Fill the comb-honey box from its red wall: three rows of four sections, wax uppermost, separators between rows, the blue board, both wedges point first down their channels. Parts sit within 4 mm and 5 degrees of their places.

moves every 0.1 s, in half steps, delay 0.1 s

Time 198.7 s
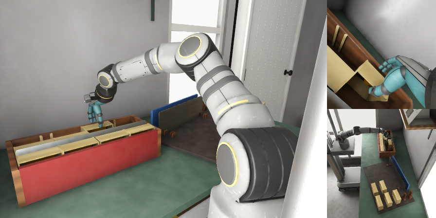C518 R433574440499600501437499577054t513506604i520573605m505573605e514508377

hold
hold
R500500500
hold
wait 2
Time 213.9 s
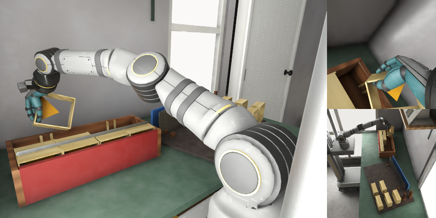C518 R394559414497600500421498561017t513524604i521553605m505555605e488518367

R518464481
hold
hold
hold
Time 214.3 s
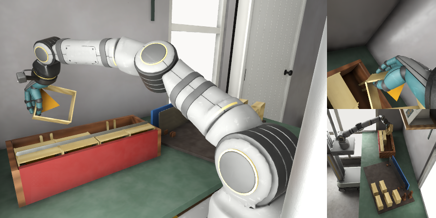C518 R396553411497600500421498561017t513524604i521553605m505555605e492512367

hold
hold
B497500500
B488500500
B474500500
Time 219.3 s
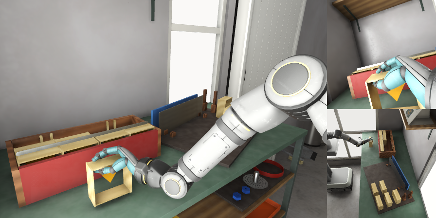C518 R453577374405530488477462590017t513524604i521553605m505555605e549516335

R500522500
R500522500
hold
hold
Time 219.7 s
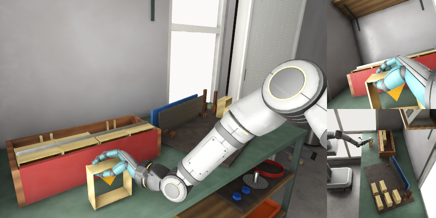C518 R453580374405530488477462589017t513524604i521553605m505555605e549518335

hold
hold
Rt500502500i499501500m500499500
Rt499492501i500510501m500509501
Rt499481501i500520501m500518501
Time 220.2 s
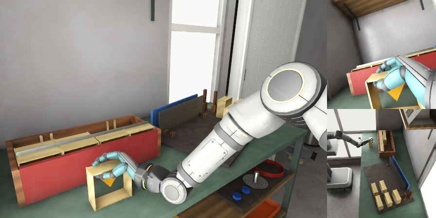C518 R453581374406531488477462589021t513523604i520556605m505557605e548519336

Rt500478500i500521500m500518500
Rm500515499
Rt501490499
Rt500493500
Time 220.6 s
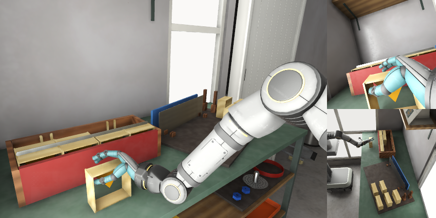C518 R453581374406531488477462589061t513503604i520577606m505577605e549519336

Rt500495500m500501500
hold
hold
hold
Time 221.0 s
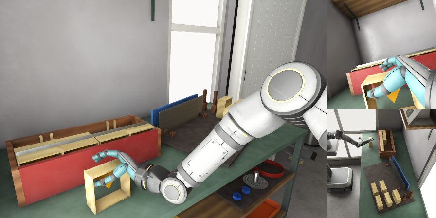C518 R453581374406531488477462589066t513499605i520577605m505578605e549519336

hold
R502500501t501500500
hold
R503500502t501501499
hold
R505500503t500501500
R505500503
R507498504t499501501
R508498503
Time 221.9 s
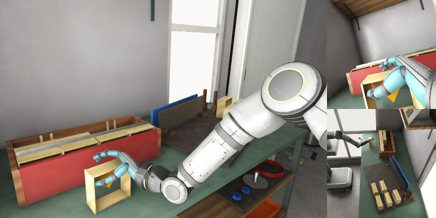C518 R453581374406531488477462589065t513500604i520577605m505578605e549519336

R509498501
R510498500
R508498498
R508496498
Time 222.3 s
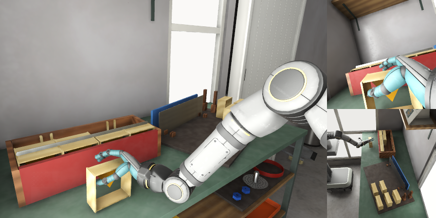C518 R454581374406531488477462590064t513501605i520577605m505578605e549518336

R509496497
hold
R507496497
hold
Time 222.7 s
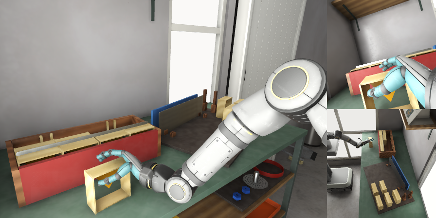C518 R456581374405531488477462590064t513501605i520577605m505578605e550518336

hold
hold
hold
R506494494
R511488491501500498500
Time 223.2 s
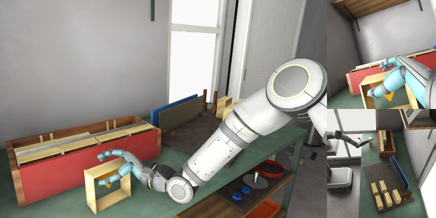C518 R456580374405530488477462590064t513501605i520577605m505578605e551517335

R512480489501500496500
R510470490502498489500
R504456493505496482500
R503444495506496473500
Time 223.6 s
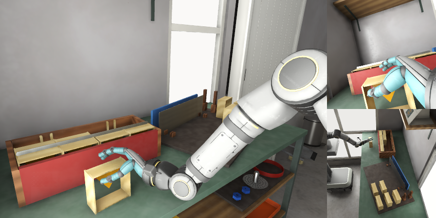C518 R458577372406533488475462589064t513501605i520577605m505578605e552514334

R501446498507494464500
R500454500509494458500
R499470502511494455500
R499482504511494452500
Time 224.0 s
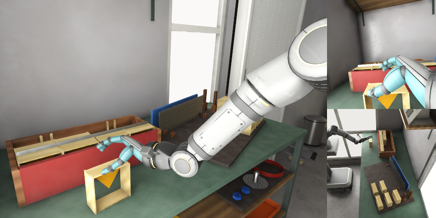C518 R458570372414550487466464587064t513501605i520577605m505578605e553503328

R500492507512494450500
R500496507512494450500
R500500507512494450500
R500500507512494450500
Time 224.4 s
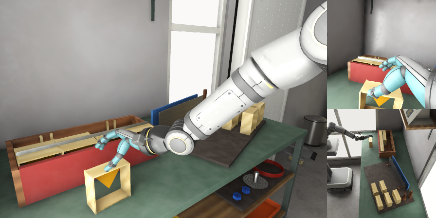C518 R458570373430570488455468583064t513501605i520577605m505578605e552497322

R498500506511494452500
R497500508511494452500
R497500508511494452500
R497502508512494450500
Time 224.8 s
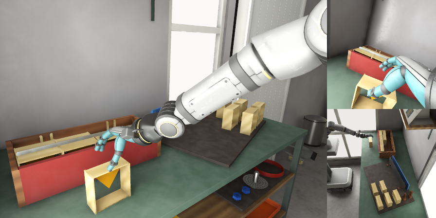C518 R458571373450586491445476580064t513501605i520577605m505578605e551495320

R497500508514494451500
R497502508514494451500
R498502506511494452500
R497502505510494453500
